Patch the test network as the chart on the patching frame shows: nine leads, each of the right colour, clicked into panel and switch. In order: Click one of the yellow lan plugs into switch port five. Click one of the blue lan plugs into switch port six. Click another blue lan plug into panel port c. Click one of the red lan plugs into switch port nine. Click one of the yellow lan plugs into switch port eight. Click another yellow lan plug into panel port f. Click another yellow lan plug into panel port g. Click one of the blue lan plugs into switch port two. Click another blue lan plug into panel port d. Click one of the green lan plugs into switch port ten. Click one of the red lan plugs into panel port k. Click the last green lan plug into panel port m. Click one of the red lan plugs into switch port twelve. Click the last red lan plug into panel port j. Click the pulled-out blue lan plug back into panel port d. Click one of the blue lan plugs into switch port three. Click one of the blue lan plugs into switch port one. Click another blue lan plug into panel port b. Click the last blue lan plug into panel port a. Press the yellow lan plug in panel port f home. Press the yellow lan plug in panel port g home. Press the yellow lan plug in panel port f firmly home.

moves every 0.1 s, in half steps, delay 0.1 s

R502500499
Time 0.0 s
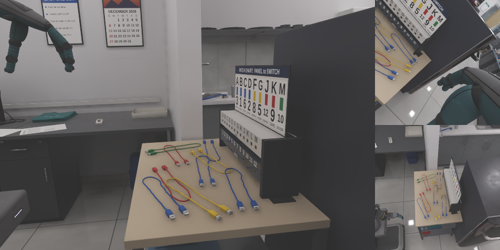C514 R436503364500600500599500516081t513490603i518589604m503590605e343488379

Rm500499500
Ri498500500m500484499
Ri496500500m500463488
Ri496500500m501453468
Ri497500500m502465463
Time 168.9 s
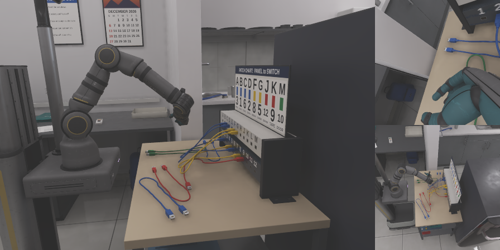C514 R482564527431523568565562544013t512521604i513558605m505537562e431496484

R402518508527390421500
R412516502531396429500e482492510
R425516499530406437500e482494510
R436514497530416445500e482494510
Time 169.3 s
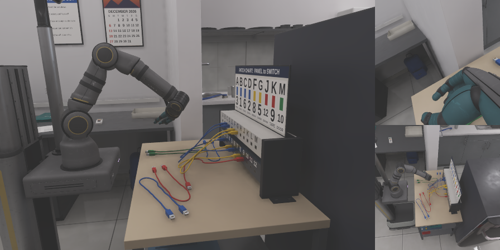C514 R465567528419552526545528585013t512521604i513558605m505537562e428494484

R449510496527428455500
R461508494524440466500
R472506495519454476500
R480504496513468484500
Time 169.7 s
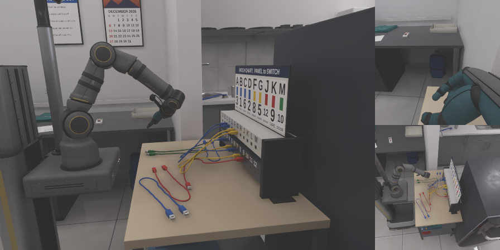C514 R456570527430571503510506599013t512521604i513558605m505537562e426493485

hold
hold
hold
hold
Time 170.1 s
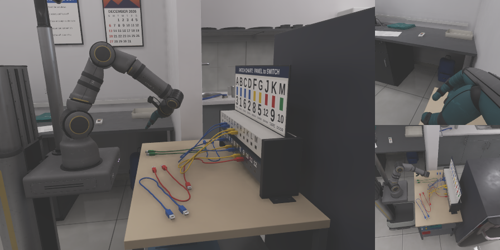C514 R454571527435576497496500600013t512521604i513558605m505537562e425493486

R510516499
R518538500
R531568502
R541588504
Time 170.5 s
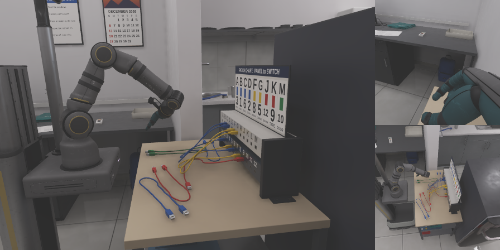C514 R455573527435576497496500600013t512521604i513558605m505537562e427494486

R544594505502500499500
R542588503
R531570502e546546526
R523552502
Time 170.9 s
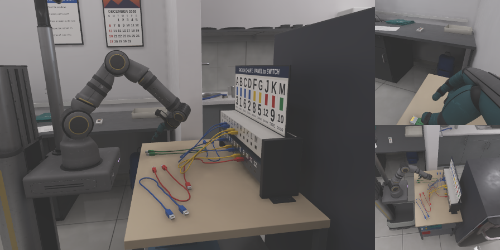C514 R461587528435576497495500600013t512521604i513558605m505537562e437502491

R514532501
R507516499
hold
hold
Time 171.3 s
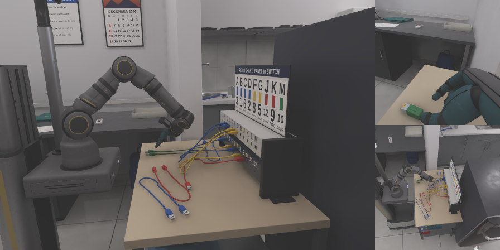C514 R464593528435576497496500600013t512521604i513558605m505537562e441507494

hold
R493500498
R483504496
R470510496
R464516494
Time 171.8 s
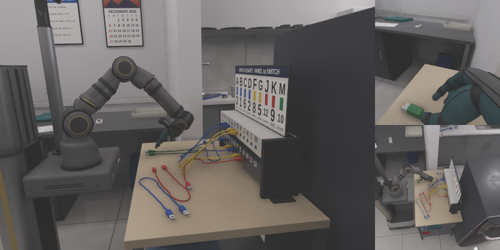C514 R463594528436577498496500600013t512521604i513558605m505537562e441506494

R465520496
R473524497
R482524497
R493522498
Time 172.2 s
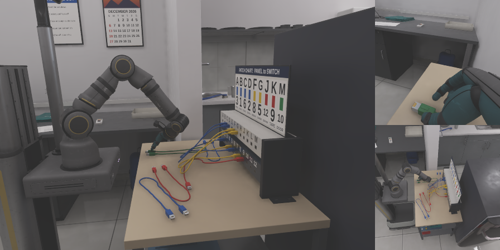C514 R458597527436577498496500600013t512521604i513558605m505537562e440505493

hold
hold
hold
R499500498
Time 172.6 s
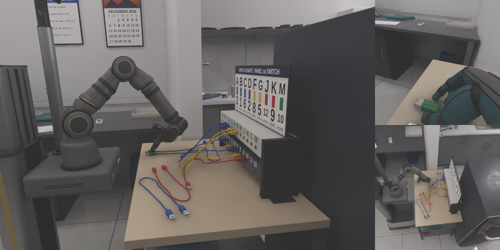C514 R457600527436577497496500600013t512521604i513558605m505537562e441506494

hold
hold
Rt500501500i500499500
Rt500504500i500496500
R499500498500498500500
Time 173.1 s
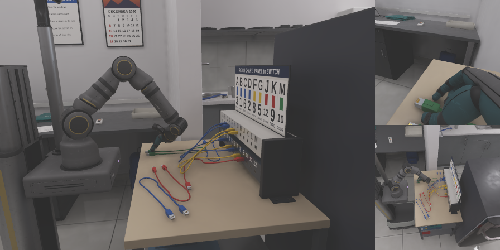C514 R457600527436577497496500600013t512522604i513557605m505537562e441506494

Ri500496500
Rt500503500i500496500
Rt500503500i500496500
Rt500503500i500496500
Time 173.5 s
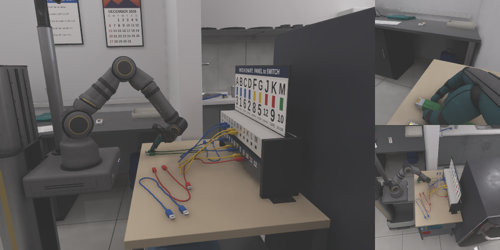C514 R457600527436577497495500600006t513526604i513552605m505537562e441506494

Rt500499500i499500500
Rt501503499i501496499
Rt501507498i501492497m500500498
Rt501510497i502490496m500500497
hold
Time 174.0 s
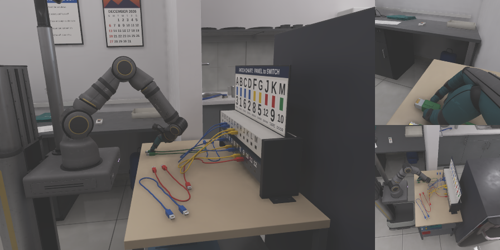C514 R457600527436577497495500600004t513527604i513550605m505537562e441506494

R502498499t501510497m500500497
Ri501492498
Rm500500497
hold
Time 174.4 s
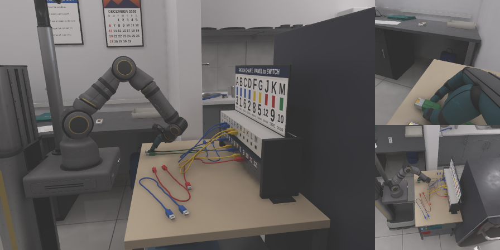C514 R457600527436577497495500600004t513527604i514550605m505537558e441506494

hold
R500480497t501511497i502489496m500500498
R500456497498502501500t501513496i502487495m500500498
R497420497t501514496m500500498
